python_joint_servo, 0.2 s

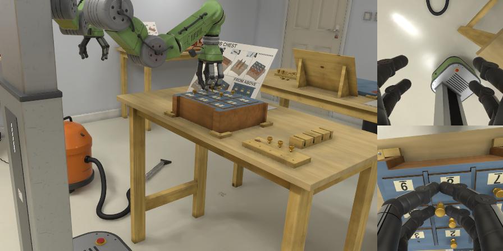R joints -6 -9 46 80 109 160 30, 472 -154 149, 0 -1 -100, 6 100 -1, 0, tips 18 -7 146, 18 6 146, -18 14 147, -18 -14 147. L joints 52 -20 75 57 122 146 -160, 325 513 175, 0 0 -100, 64 -77 0, 83, tips 18 49 146, 18 -50 146, -18 -49 147, -18 50 147. Torso joints 807. Base. Camera -399 -1126 435, 59 74 -32, 79 -62 4
right.servo_j([-0.113, -0.154, 0.796, 1.400, 1.908, 2.785, 0.517])
right.gripper.move(0.000)
right.move_thumb(0.018, -0.007, 0.146)
right.move_index(0.018, 0.006, 0.146)
right.move_middle(-0.018, 0.014, 0.147)
right.move_ring(-0.018, -0.014, 0.147)
left.servo_j([0.912, -0.351, 1.307, 0.994, 2.127, 2.541, -2.801])
left.gripper.move(0.083)
left.move_thumb(0.018, 0.049, 0.146)
left.move_index(0.018, -0.050, 0.146)
left.move_middle(-0.018, -0.049, 0.147)
left.move_ring(-0.018, 0.050, 0.147)
torso.move(0.807)
base.move(0.000, 0.000, 0.000)

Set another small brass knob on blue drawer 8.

right.servo_j([-0.154, -0.107, 0.681, 1.446, 1.983, 2.711, 0.575])
right.move_thumb(0.018, -0.005, 0.145)
right.move_index(0.018, 0.003, 0.144)
right.move_middle(-0.018, 0.008, 0.145)
right.move_ring(-0.018, -0.009, 0.145)
left.gripper.move(0.084)
left.move_thumb(0.018, 0.050, 0.146)
left.move_middle(-0.018, -0.050, 0.146)
